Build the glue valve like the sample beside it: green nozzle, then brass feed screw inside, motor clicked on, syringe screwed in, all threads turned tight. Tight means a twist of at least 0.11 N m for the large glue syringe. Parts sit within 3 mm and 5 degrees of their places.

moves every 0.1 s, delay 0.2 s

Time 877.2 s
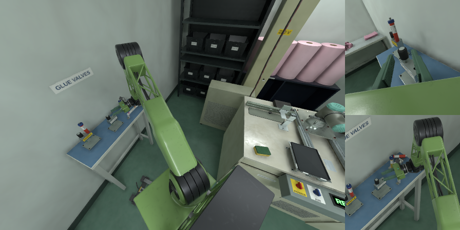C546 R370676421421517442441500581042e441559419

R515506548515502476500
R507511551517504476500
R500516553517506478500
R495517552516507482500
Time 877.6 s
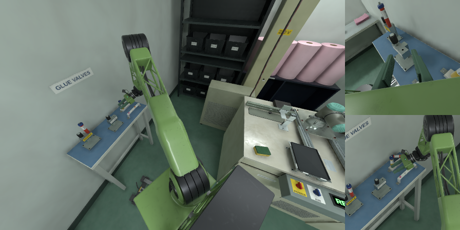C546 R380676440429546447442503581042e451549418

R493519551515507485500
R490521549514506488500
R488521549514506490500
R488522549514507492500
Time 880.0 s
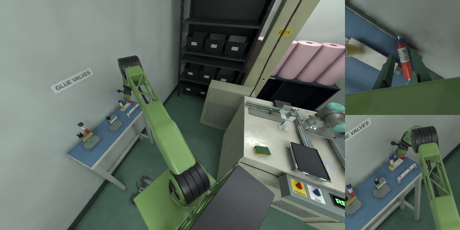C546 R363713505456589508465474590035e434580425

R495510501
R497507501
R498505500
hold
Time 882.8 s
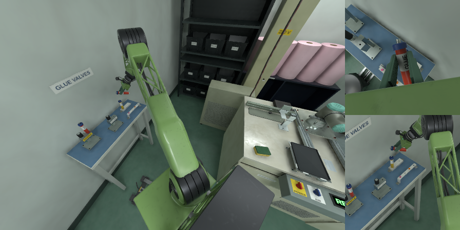C546 R371665475435573478457489590023e451542412

R499462459488495519500
R496472454485495523500
R493486452482495527500
R489504455481497528500
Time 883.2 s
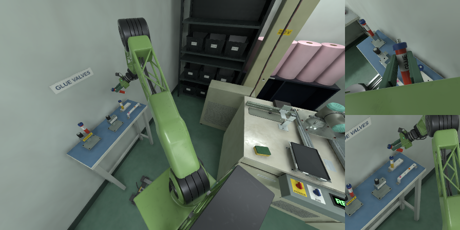C546 R371647459423552463453491588023e456533409

R488516460481499527500
R489523464482502526500
R490525467484505524500
R492525472487507520500
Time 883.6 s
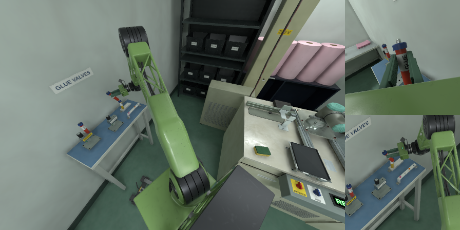C546 R367647439412507452452496588023e450545414

R493524477491507516500
R496522485494505511500
R497520491497503506500
R499517496499501503500
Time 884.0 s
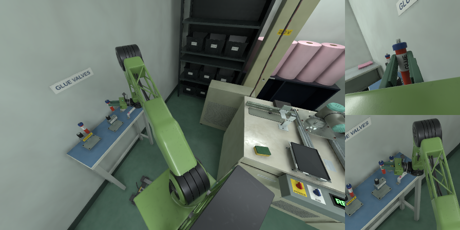C546 R363657427412472463461500592023e437565419

R500514498
hold
R500502500
hold
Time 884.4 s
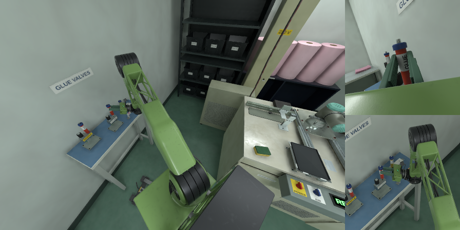C546 R363665424413465466464500593023e433575421

hold
hold
R500501500499500500500
R501503500
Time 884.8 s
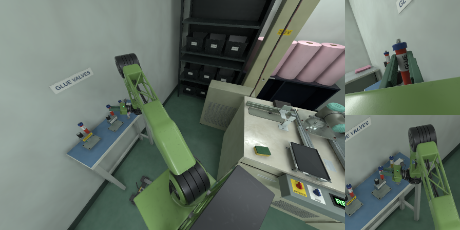C546 R363665424413465466463500593023e433575422

R501505500
R500505500
R500505500
R500504500
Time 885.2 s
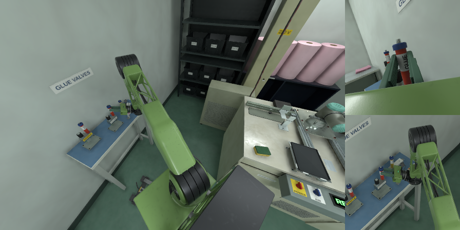C546 R363667424413465466463501593023e432576422

R500504500
R500503500
R500502500
hold
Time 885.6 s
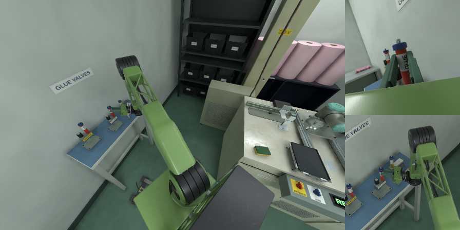C546 R363669424413465466463501593024e432578423

hold
R500501500500500500516
hold
hold
hold
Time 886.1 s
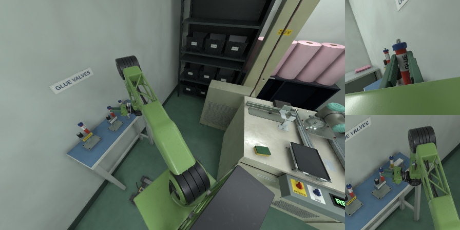C546 R363669424413465466463501593026e432579423

hold
hold
R507501503
R519503507
R526500509508499501500
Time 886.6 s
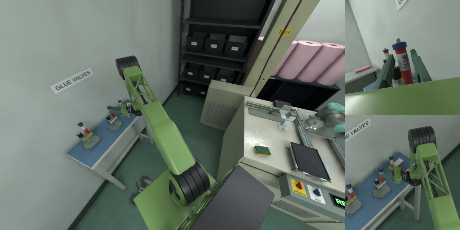C546 R363669424413465466463501593040e432579423

R525494506522497503500
R517488501533495504506
R506485497537494504500
R499483494537493505500
